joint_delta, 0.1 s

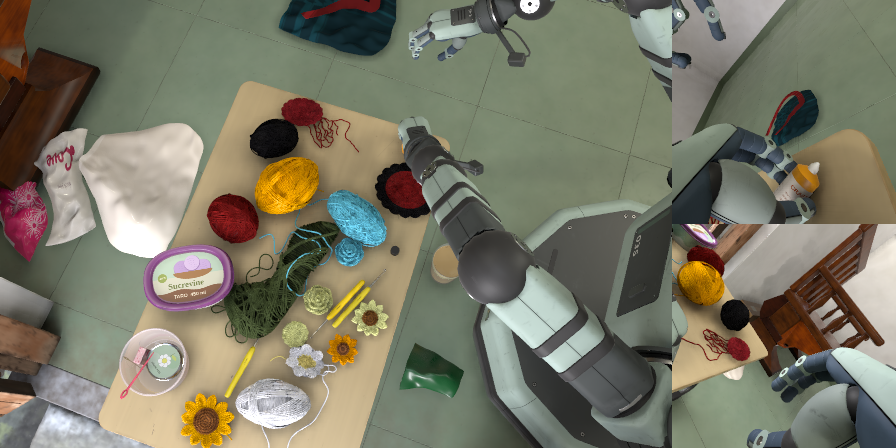R joints 137 4 -42 115 -63 17 -39, 523 -300 436, 28 11 -95, 90 32 30, 37, tips 13 15 104, 20 64 105, 5 64 105, -9 34 56. L joints 112 -15 40 81 5 1 -43, 496 -178 315, 5 -9 -99, -49 87 -10, 19, tips 13 -21 104, 19 -53 105, 5 -53 105, -8 -35 48. Torso joints 160. Camera 456 366 1424, 11 -29 -95, -94 -35 0

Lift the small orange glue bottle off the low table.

R500500500500500500500499t500500500i500500500m500500500r500500500 L500500500500500500500499t500499500i500499500m500500500r500501500
